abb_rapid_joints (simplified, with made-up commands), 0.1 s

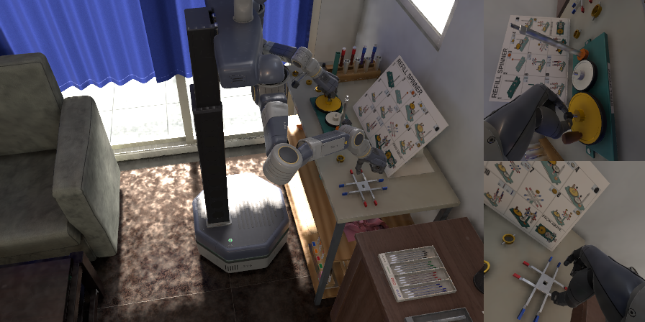R joints 90 84 -108 112 56 -43 35, 433 -358 907, 0 -1 -100, 100 1 0, 40, tips 15 9 124, 15 84 126, 7 44 74, -10 41 66, -22 39 59. L joints 63 37 -105 121 8 -71 0, 427 103 881, 35 31 -88, -65 76 0, 5, tips 15 -33 124, 16 -60 125, 6 -45 63, -10 -43 56, -22 -42 50. Torso joints 590. Base. Camera -152 -1248 2069, 9 65 -75, 99 -15 -2
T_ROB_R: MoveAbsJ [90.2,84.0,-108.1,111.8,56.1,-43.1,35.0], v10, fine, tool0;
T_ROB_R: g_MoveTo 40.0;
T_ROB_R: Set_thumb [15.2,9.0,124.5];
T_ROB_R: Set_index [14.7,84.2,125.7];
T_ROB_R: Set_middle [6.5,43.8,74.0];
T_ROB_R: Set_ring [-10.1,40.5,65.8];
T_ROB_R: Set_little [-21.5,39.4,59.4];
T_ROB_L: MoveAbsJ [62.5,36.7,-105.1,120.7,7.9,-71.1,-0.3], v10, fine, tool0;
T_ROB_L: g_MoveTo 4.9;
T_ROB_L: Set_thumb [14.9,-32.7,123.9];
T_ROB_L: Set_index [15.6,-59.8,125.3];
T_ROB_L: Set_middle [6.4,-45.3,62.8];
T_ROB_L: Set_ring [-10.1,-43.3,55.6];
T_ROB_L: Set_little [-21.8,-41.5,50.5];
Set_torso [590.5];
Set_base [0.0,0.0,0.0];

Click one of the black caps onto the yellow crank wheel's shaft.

T_ROB_R: g_MoveTo 39.6;
T_ROB_R: Set_thumb [15.1,10.0,124.5];
T_ROB_R: Set_index [14.6,84.3,125.7];
T_ROB_R: Set_middle [6.6,43.8,74.1];
T_ROB_R: Set_ring [-10.1,40.1,65.1];
T_ROB_R: Set_little [-21.3,39.4,59.5];
T_ROB_L: MoveAbsJ [63.1,36.6,-106.0,120.1,7.5,-70.1,-0.2], v40, fine, tool0;
T_ROB_L: g_MoveTo 0.0;
T_ROB_L: Set_thumb [16.1,-48.0,118.6];
T_ROB_L: Set_index [17.7,-46.1,120.4];
T_ROB_L: Set_middle [6.4,-45.3,62.7];
T_ROB_L: Set_ring [-10.2,-43.6,55.4];
T_ROB_L: Set_little [-21.4,-41.5,50.4];
